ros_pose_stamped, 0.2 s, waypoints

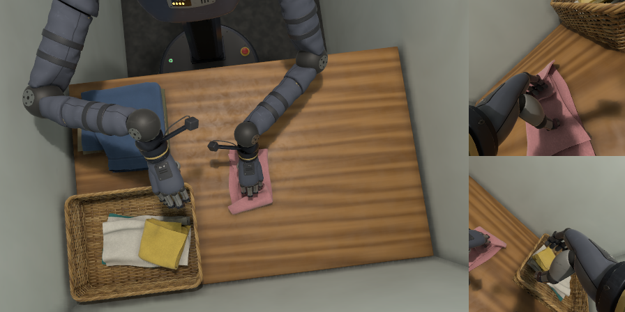R 591 -91 262, 20 4 -98, 96 18 20, 65, tips 15 7 124, 21 87 125, 4 87 125, -13 88 121, -28 90 109. L 586 87 22, 7 0 -100, -100 2 -7, 76, tips 15 -1 124, 21 -92 125, 4 -93 125, -12 -88 122, -28 -90 109. Base. Camera 617 47 1169, -9 1 -100, 13 99 0
right_pose: {position: {x: 0.5908, y: -0.0914, z: 0.2619}, orientation: {x: 0.635, y: 0.765, z: 0.079, w: 0.066}}
right_gripper: {position: 0.0655}
right_thumb: {thumb_x: 0.0152, thumb_y: 0.0066, thumb_z: 0.1245}
right_index: {index_x: 0.0211, index_y: 0.0868, index_z: 0.1253}
right_middle: {middle_x: 0.0043, middle_y: 0.0874, middle_z: 0.1252}
right_ring: {ring_x: -0.0127, ring_y: 0.0879, ring_z: 0.1212}
right_little: {little_x: -0.0276, little_y: 0.0898, little_z: 0.1090}
left_pose: {position: {x: 0.5861, y: 0.0869, z: 0.0219}, orientation: {x: -0.700, y: 0.713, z: -0.024, w: 0.026}}
left_gripper: {position: 0.0761}
left_thumb: {thumb_x: 0.0147, thumb_y: -0.0013, thumb_z: 0.1237}
left_index: {index_x: 0.0206, index_y: -0.0919, index_z: 0.1250}
left_middle: {middle_x: 0.0038, middle_y: -0.0929, middle_z: 0.1249}
left_ring: {ring_x: -0.0123, ring_y: -0.0878, ring_z: 0.1219}
left_little: {little_x: -0.0278, little_y: -0.0898, little_z: 0.1087}
base: {forward: 0.0000, left: 0.0000, turn_left: 0.000}

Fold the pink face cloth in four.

right_pose: {position: {x: 0.5909, y: -0.0912, z: 0.2617}, orientation: {x: 0.635, y: 0.765, z: 0.079, w: 0.066}}
right_gripper: {position: 0.0654}
right_thumb: {thumb_x: 0.0151, thumb_y: 0.0067, thumb_z: 0.1244}
right_index: {index_x: 0.0211, index_y: 0.0871, index_z: 0.1254}
right_middle: {middle_x: 0.0044, middle_y: 0.0876, middle_z: 0.1252}
right_ring: {ring_x: -0.0126, ring_y: 0.0879, ring_z: 0.1212}
right_little: {little_x: -0.0280, little_y: 0.0900, little_z: 0.1094}
left_pose: {position: {x: 0.5892, y: 0.0875, z: 0.0217}, orientation: {x: -0.700, y: 0.713, z: -0.020, w: 0.023}}
left_gripper: {position: 0.0872}
left_thumb: {thumb_x: 0.0157, thumb_y: 0.0067, thumb_z: 0.1227}
left_index: {index_x: 0.0216, index_y: -0.0969, index_z: 0.1250}
left_middle: {middle_x: 0.0038, middle_y: -0.0979, middle_z: 0.1249}
left_ring: {ring_x: -0.0123, ring_y: -0.0928, ring_z: 0.1219}
left_little: {little_x: -0.0278, little_y: -0.0938, little_z: 0.1077}
